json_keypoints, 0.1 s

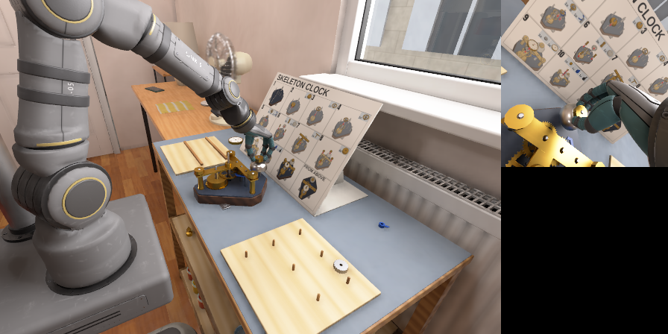R 481 122 89, -1 2 -100, 100 -3 -1, 18, tips 13 25 104, 21 54 106, 6 56 105. Base. Camera 154 -435 428, 41 76 -50, 88 -47 1
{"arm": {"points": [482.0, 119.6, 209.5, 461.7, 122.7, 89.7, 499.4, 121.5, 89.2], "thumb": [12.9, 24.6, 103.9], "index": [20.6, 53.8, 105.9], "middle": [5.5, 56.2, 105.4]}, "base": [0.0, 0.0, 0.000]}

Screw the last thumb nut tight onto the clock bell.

{"arm": {"points": [480.6, 121.7, 210.0, 470.4, 127.2, 90.1, 490.3, 115.3, 90.0], "thumb": [14.1, 31.5, 101.9], "index": [18.8, 44.8, 103.1], "middle": [5.1, 48.3, 103.2]}, "base": [-0.1, 0.0, 0.000]}
